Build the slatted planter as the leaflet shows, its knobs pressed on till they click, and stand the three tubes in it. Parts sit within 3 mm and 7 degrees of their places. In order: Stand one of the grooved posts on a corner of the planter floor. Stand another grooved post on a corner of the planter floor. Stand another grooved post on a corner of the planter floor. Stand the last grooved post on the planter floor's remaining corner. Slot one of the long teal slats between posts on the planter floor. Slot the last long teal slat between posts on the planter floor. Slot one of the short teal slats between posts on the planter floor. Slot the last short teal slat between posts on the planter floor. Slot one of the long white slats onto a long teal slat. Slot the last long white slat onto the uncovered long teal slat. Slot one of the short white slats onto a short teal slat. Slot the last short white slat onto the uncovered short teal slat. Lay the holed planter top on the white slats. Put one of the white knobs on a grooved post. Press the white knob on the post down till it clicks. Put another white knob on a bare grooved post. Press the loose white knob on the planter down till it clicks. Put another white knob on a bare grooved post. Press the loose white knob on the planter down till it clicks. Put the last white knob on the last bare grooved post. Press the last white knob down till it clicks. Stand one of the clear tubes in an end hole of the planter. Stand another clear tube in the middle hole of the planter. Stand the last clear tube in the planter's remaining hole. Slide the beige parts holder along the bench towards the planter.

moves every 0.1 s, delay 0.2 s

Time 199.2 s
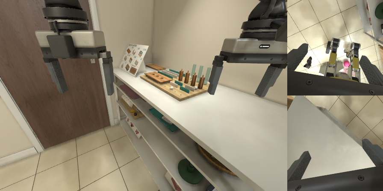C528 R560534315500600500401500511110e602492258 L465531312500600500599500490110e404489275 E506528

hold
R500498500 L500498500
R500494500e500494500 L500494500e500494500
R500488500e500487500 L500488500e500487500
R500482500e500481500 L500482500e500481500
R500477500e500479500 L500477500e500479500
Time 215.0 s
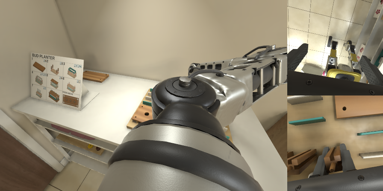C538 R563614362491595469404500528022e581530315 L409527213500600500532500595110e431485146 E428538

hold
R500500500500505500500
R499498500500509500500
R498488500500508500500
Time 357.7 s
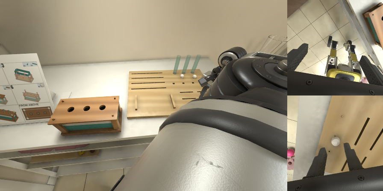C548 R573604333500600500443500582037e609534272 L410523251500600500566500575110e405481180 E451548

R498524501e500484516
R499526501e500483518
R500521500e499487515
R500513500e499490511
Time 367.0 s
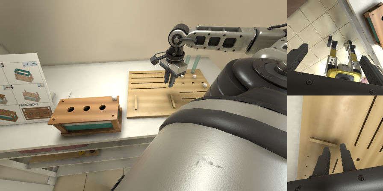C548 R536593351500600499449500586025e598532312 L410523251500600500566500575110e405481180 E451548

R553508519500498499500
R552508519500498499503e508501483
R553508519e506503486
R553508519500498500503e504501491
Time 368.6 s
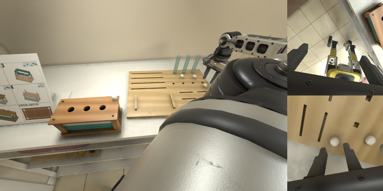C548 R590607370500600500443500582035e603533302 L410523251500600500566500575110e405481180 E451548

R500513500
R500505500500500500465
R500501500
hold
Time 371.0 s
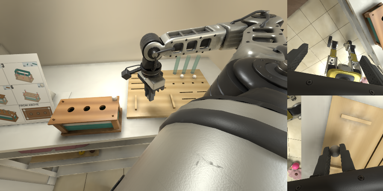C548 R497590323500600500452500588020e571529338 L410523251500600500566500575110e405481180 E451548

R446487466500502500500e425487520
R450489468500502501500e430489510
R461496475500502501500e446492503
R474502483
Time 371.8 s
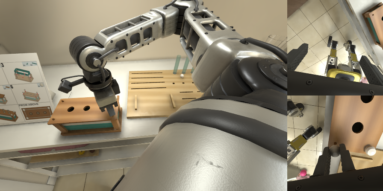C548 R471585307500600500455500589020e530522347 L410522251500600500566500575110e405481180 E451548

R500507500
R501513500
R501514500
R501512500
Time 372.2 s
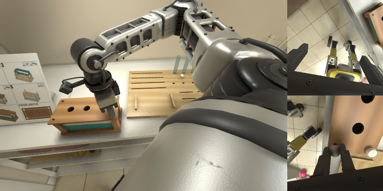C548 R471589307500600500455500589020e529524347 L410522251500600500566500575110e405481180 E451548

R500507500
hold
hold
R500500500500500499513
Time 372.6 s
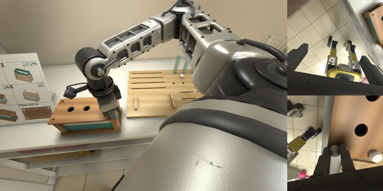C548 R471591307500600500455500589020e529525347 L410522251500600500566500575110e405481180 E451548

hold
hold
hold
R500498500
R500488500
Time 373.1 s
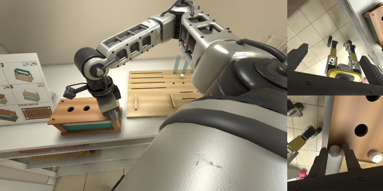C548 R471591307501600500455500589033e529525347 L410522251500600500566500575110e405481180 E451548

R500478500
R500482500
hold
R500499500
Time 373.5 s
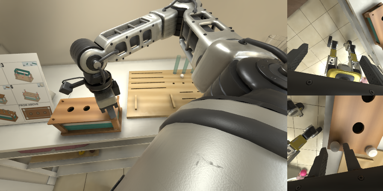C548 R471585307501600500455500589033e529523347 L410522251500600500566500575110e405481180 E451548

R500500500500500500467
hold
hold
hold
R500501501
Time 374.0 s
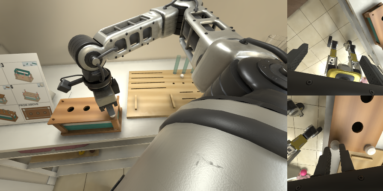C548 R471585307501600500455500589000e530523347 L410522251500600500566500575110e405481180 E451548

R500505500
R500510500
R500513500
R500512500
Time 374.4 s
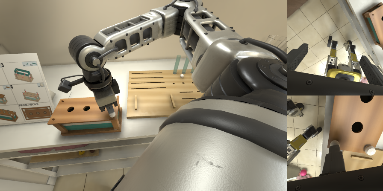C548 R471587307501600500455500589000e529524347 L410522251500600500566500575110e405481180 E451548

R501513500
hold
hold
hold
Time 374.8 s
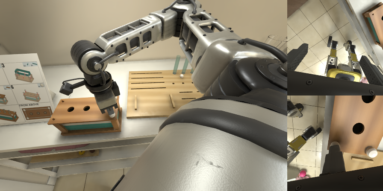C548 R470587307500600501455499589000e529524348 L410522251500600500566500575110e404481181 E451548

R506499505499499499500
R512488511500497498510
R523489523502493498507
R534498531503490498506e546499498
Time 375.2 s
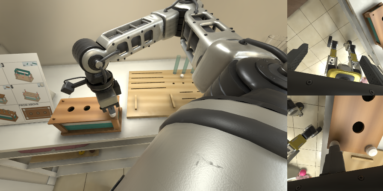C548 R474584310502600501452500588010e533523347 L410522251500600500566500575110e405481180 E451548

R540506537504489498500e553502494
R540508539504488497504
R540508538504488497500
R541507538504488497503
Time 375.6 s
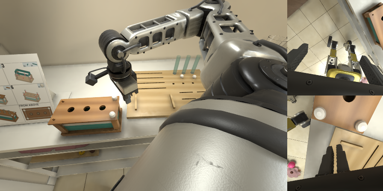C548 R488586323504600506440497580011e554525345 L410523251500600500566500575110e405481180 E451548

R541508538504488497500
R540508538504488497504
R539508538504488497500
R539508539504488497503
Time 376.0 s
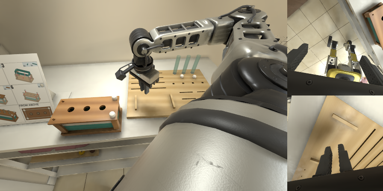C548 R508590341506599513426496567018e574529336 L410523251500600500566500575110e405481180 E451548

R540508539504488497500
R540507538504488497504
R539507538504488497500e521506477
R539508538504488497503e517506480
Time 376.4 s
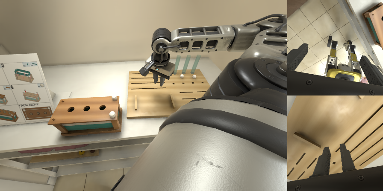C548 R523593356507598519416496555025e588531325 L410523251500600500566500575110e405481180 E451548

R539508538504488497500e515504482
R539508538504488497504e512501485
R539508538504488497500e509501488
R539507538504489497503e506502491
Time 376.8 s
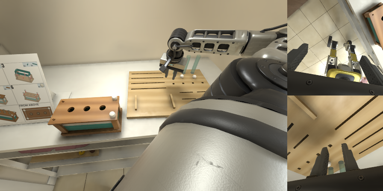C548 R540597372508596525408497539032e594533317 L410523251500600500566500575110e405481180 E451548

R539507538504489497500
R536508536504489497500
R529510527503491498500
R519510518502494499500
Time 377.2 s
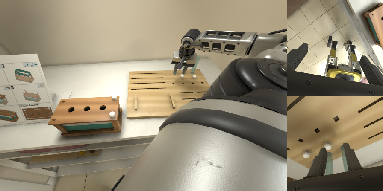C548 R558601389507594532402500522035e596533315 L410523251500600500566500575110e404481180 E451548

R509507509501497499500
hold
hold
hold
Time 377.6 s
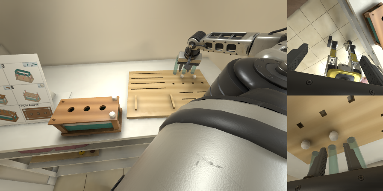C548 R562603393506594533402500518035e595533315 L410523251500600500566500575110e405481180 E451548

R500500500
R500502500
R500513500
R499523500e496503505
R500525500
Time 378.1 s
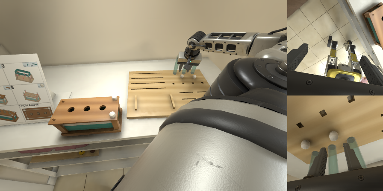C548 R562604393506594534402500518035e595532316 L410523251500600500566500575110e405481180 E451548

R500521500
R500513499
R500505500500500500465
R500501500
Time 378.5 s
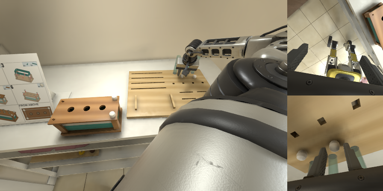C548 R562613392506594534402500518035e593533318 L410523251500600500566500575110e405481180 E451548

hold
hold
R498499499
R489491494
R477482489
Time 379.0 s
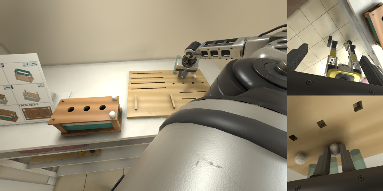C548 R562614392507594533402500518020e593533318 L410523251500600500566500575110e405481180 E451548

R461481482500501500500
R448486476500502500500
R442489473
R441490472500502500500
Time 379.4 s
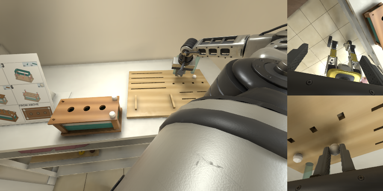C548 R546607385507594534402500519020e592532320 L410523251500600500566500575110e405481180 E451548

R442490472
R442489473500502500500
R442489473
R442490472500502500500e457494529 Le500500499
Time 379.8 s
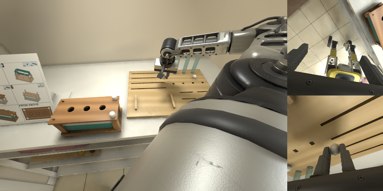C548 R524603375508594534402501521020e581531330 L410523251500600500566500575110e405481180 E451548

R442489473
R442488474500502501500
R442490472
R442490472499502500500
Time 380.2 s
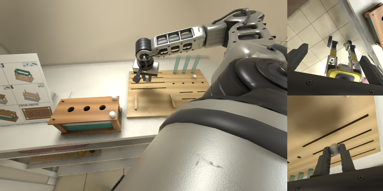C548 R496597362509594534403500524020e561528342 L410523251500600500566500575110e405481180 E451548

R442489472e438492511
R442489473500501500500e435491504
R442489473500501501500
R442489472500502501500
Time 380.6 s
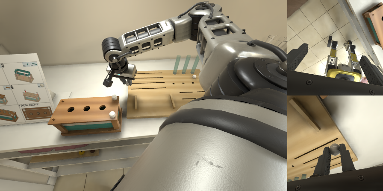C548 R475594352510594533403501526020e535526347 L410523251500600500566500575110e405482180 E451548

R441488472
R442490472500501500500
R442490473500501500500
R442489473500502500500
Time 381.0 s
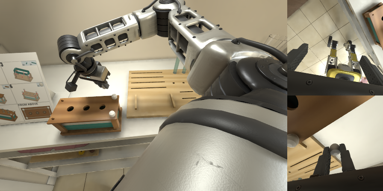C548 R447587339510594533404501529020e508523343 L410522251500600500566500575110e405481180 E451548

R444489473
R447491474500501501500
R459498481
R473504488
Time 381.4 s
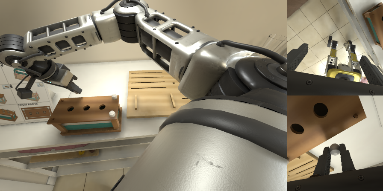C548 R425583329512594532405501531020e485523329 L410522251500600500566500575110e405481180 E451548

R487504495
hold
hold
hold
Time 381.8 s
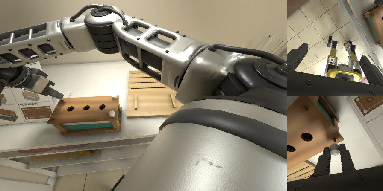C548 R415584325511594532405500531020e479524323 L410522251500600500566500575110e405481180 E451548

hold
R500507501
R500513502
R500515502
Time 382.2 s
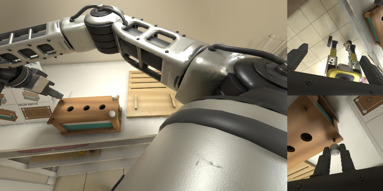C548 R415586325511594532405500531020e479525323 L410522251500600500566500575110e405481180 E451548

R500512501
R501507500
hold
hold
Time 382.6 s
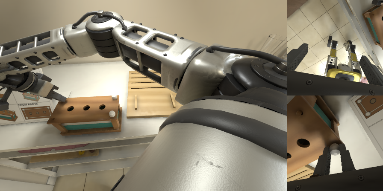C548 R415590325511594533405500531020e479527323 L410522251500600500566500575110e405481180 E451548

hold
R500501500500501500513
hold
R500501500500500500500
hold
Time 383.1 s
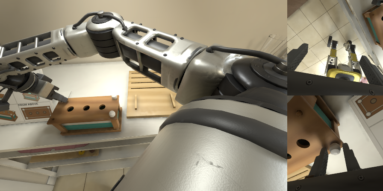C548 R416590325511594532405500532033e479527323 L410522251500600500566500575110e405481180 E451548

R500493500
R499483499
R499480498
R500488499
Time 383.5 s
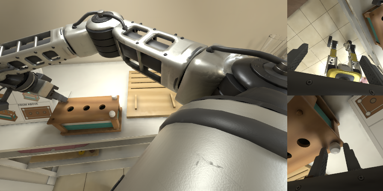C548 R415585325511594532405500532033e479526323 L410522251500600500566500575110e405481180 E451548

hold
hold
R499500500500500500467
hold
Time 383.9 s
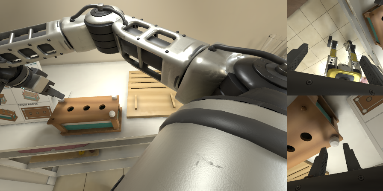C548 R415584325511594532405500532033e479524323 L410522251500600500566500575110e405481180 E451548

hold
hold
R501501500
R501504500
R500509500
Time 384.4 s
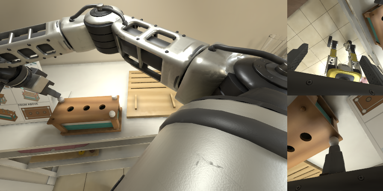C548 R415584325511594532405500532000e479524323 L410522251500600500566500575110e405481180 E451548

R500511500
R500512500
R500516500
R500519500
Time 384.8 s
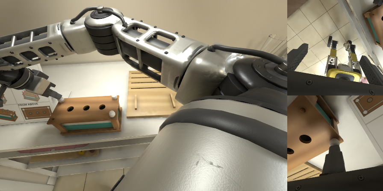C548 R415586325510594533405499532000e479525323 L410522251500600500566500575110e405481181 E451548

R501520500
hold
hold
R503503501498500499500
